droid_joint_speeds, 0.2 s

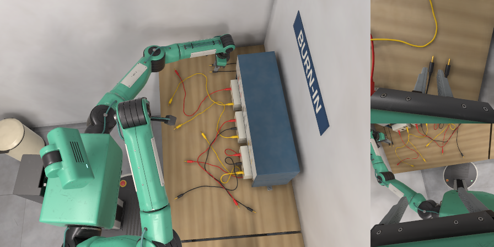R joints 128 -1 -59 83 -53 103 -83, 314 146 650, -3 26 -97, 11 -96 -26, 110. L joints 62 64 -68 47 81 -92 165, 530 739 55, -24 -2 -97, -7 100 0, 21. Torso joints 706. Base. Camera 529 -247 1611, -9 38 -92, 100 5 -8

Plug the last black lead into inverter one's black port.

[0.00, 0.00, 0.00, 0.00, 0.00, 0.00, 0.00, 0.00, -0.10, -0.03, 0.01, -0.03, 0.02, 0.09, -0.01, 0.81, 0.000, 0.000, 0.000, 0.00]
